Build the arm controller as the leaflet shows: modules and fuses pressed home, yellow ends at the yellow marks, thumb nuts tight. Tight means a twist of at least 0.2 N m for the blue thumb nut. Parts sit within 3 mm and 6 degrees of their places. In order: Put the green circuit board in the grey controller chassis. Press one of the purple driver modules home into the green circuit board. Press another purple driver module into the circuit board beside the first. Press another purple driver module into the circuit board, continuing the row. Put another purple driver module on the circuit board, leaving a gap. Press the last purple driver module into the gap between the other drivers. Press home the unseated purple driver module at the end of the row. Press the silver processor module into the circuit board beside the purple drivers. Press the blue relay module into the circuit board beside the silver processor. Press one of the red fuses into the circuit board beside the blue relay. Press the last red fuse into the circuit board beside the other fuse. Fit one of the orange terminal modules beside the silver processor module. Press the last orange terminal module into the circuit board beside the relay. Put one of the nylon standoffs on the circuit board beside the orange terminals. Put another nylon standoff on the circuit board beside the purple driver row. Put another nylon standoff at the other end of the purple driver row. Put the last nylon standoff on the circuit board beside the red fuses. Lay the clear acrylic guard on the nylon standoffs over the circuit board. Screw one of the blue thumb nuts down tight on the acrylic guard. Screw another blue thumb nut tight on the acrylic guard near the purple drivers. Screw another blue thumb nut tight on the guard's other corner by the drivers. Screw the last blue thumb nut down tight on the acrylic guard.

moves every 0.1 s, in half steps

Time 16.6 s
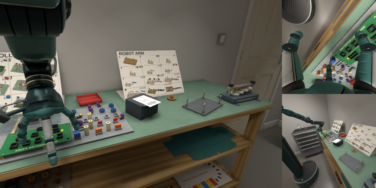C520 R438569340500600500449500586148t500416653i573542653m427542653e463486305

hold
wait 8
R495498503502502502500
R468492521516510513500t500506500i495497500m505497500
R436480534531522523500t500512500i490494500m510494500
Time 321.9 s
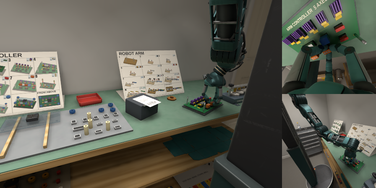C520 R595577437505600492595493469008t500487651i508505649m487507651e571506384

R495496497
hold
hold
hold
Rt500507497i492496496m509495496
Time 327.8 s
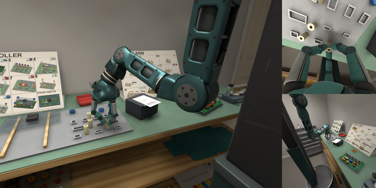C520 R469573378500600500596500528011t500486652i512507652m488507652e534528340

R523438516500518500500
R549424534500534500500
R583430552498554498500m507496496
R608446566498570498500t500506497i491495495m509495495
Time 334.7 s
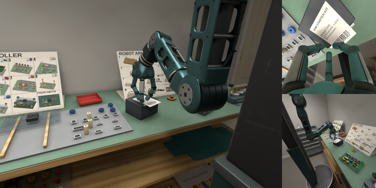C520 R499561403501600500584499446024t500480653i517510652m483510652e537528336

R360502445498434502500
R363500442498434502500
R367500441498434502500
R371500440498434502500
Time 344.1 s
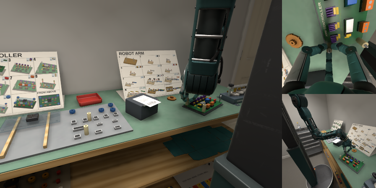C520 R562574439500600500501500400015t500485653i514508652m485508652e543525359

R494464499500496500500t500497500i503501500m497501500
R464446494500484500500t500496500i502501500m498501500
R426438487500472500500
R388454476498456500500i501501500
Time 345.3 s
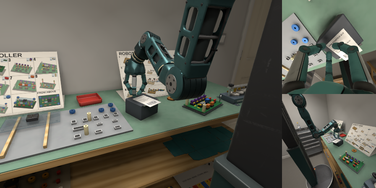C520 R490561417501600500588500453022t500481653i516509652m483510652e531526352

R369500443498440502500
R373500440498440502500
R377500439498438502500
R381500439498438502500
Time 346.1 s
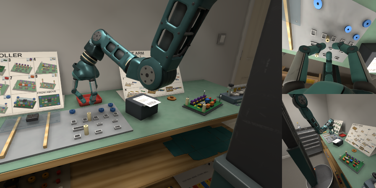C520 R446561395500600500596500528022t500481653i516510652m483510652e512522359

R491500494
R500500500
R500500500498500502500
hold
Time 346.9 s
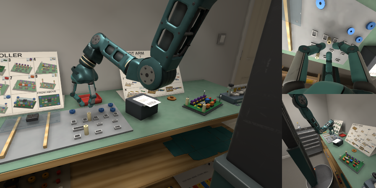C520 R446565395500600500596500529023t500480653i517510652m483510652e512521359

R500552500
R500550500
R500540500
R500528500
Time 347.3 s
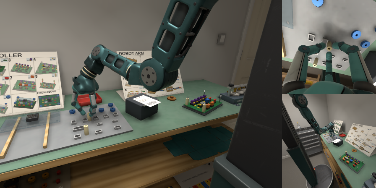C520 R446575395500600499596500529024t500480653i518510652m482510652e513522358

R500518500
hold
hold
hold
Rt500505500i496498500m504498500
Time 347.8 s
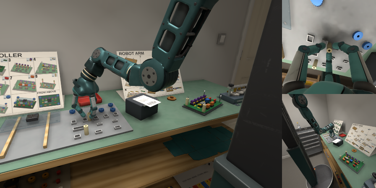C520 R445576395500600500596500529024t500480653i518510652m482510652e513522358

hold
Rt500505500i496498500m504498500
Rt500505500i496498500m504497500
Rt500505500i496498500m504498500
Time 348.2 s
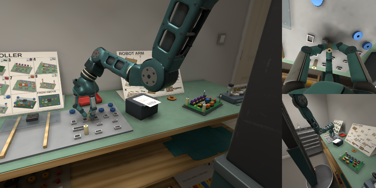C520 R445576395500600500596500529014t500486653i514508652m486508653e513522358

R500498498t500503500i496498500m502499500
R500492498t500503498i496498498m504498498
R500486500t500506496i492496495m509495495
R500474500500502500500t500509495i489494493m512493493
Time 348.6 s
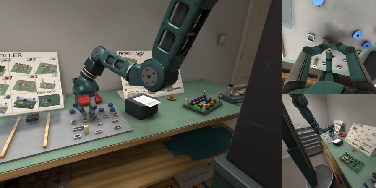C520 R445575395500600500596500529011t500487653i512507653m487507653e513522358

R505460503
R523440516500510500500t500508496
R545426532500522500500
R572428550500534498500
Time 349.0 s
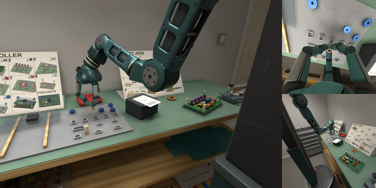C520 R450563398499600500598501521010t500488652i512507652m488507652e515522358

R595442564500544498500
R609468571500548498500
R613490573500548498500
R615500572500550498500
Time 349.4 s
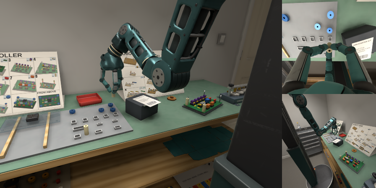C520 R472554413499600500599501487010t500488652i512507652m488507652e523524360

R617500572500550498500
R619502570500548498500
R621502569500548498500
R625502569502548498500
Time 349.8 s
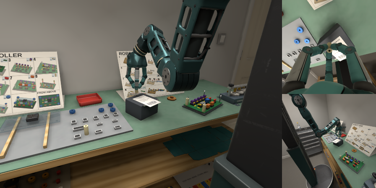C520 R498554428499600499588500452010t500488652i512507652m488507652e530524362

R627502570502550498500
R628502568500550500500
R630500565502548500500
R634500563502548498500
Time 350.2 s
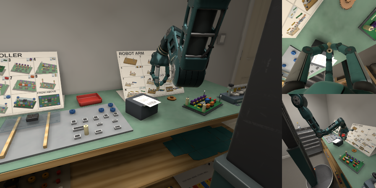C520 R526554442499600500565501424010t500488652i512507652m488507652e537522368

R635500560500548498500
R635500558500550498500
R636502556502550498500
R638502552502548498500
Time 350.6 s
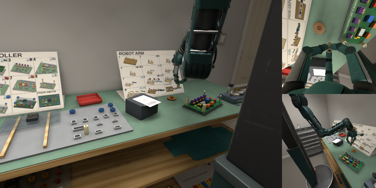C520 R555554455499600499532500405010t500488652i512507652m488507652e546517378

R639500550502548498500
R639500548502548498500
R634500544502548498500
R610500535502538498500
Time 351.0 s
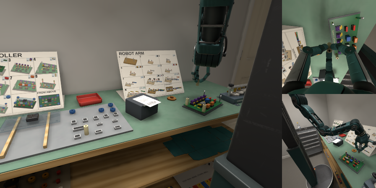C520 R585554465499600500497500400010t500488652i512507652m488507652e559508388

R578500524502528498500
R539500513
R513498504502504498500
hold
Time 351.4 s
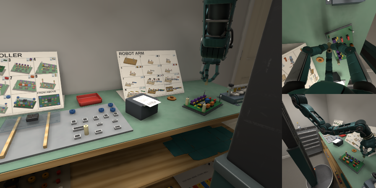C520 R596554468499600500484500401010t500488652i512507652m488507652e564503392

R498500500
hold
hold
hold
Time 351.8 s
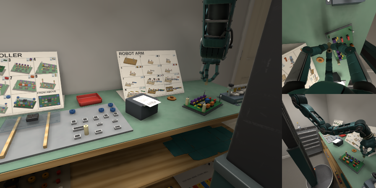C520 R595554468500600501484500401010t500488652i512507652m488507652e563503391

R498500502
hold
hold
hold
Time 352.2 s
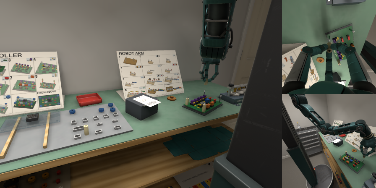C520 R595554468500600501484501401010t500488652i512507652m488507652e563503392

R500510500
R500518500
R498520500
R498518500
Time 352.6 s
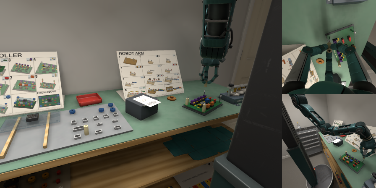C520 R595558468500600501484500401010t500488652i512507652m488507652e563503392

hold
R500504500
hold
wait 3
R500498498
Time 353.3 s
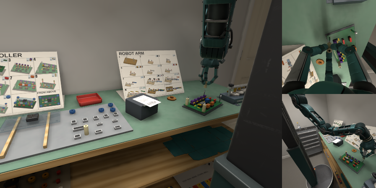C520 R595559468500600501484501401010t500488652i512507652m488507652e563503391

hold
hold
hold
R500510500
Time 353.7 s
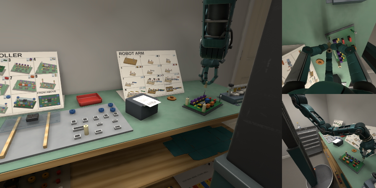C520 R595559468500600501484501401010t500488652i512507652m488507652e563504391

R500520500
R500520498
R502516498
R500514500
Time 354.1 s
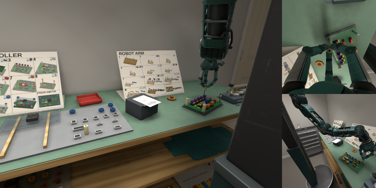C520 R595563468500600500484500401010t500488652i512507652m488507652e563504391

R500510500
R500504500t500507497i489495494m512494493
Ri489495494
Ri489495494
